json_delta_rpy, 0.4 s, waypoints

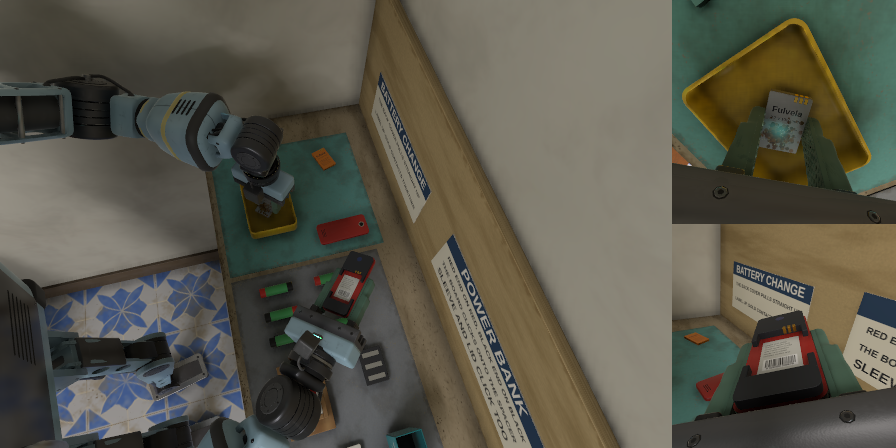R 521 -34 167, 77 64 0, 59 -71 37, 46. L 455 227 29, 0 0 -100, 62 -78 0, 33. Base. Camera 382 -185 797, 22 37 -90, 92 -39 7

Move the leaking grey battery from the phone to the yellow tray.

{"right": {"position": {"x": 0.8, "y": -0.4, "z": 0.6}, "grip": 0.33}, "left": {"position": {"x": 0.0, "y": 0.0, "z": -10.0}, "rotation": {"roll": -0.1, "pitch": -0.2, "yaw": 0.0}, "grip": 0.28}, "base": {"forward": -0.3, "left": 0.6, "turn_left": 0.0}}
